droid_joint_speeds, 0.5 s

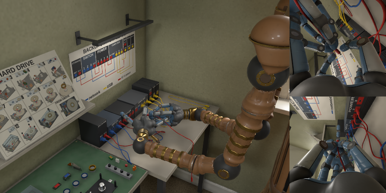R joints 86 -37 -51 98 69 -72 117, 659 -11 131, 79 61 5, -40 58 -71, 0, tips 0 -10 179, 10 1 179, 0 10 180, -10 0 179. L joints 4 4 -2 84 91 -66 -92, 689 2 134, 44 -90 0, 0 0 -100, 25, tips 0 22 163, 134 0 167, -1 -23 163, -139 0 164. Torso joints 457. Base. Camera -12 1165 1011, 45 -74 -49, -85 -52 0

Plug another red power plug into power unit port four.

[-0.07, 0.00, -0.04, 0.12, -0.22, 0.24, -0.27, 1.00, 0.000, 0.000, 0.000, 0.000, 0.000, 0.000, 0.000, 0.000, 0.000, 0.000, 0.000, 0.000, 0.11, -0.15, 0.09, 0.41, -0.34, -0.11, 0.63, 0.87, 0.000, 0.000, 0.000, 0.019, -0.001, -0.018, 0.000, 0.000, 0.000, -0.007, 0.000, -0.006, 0.000, 0.000, 0.000, 0.000]
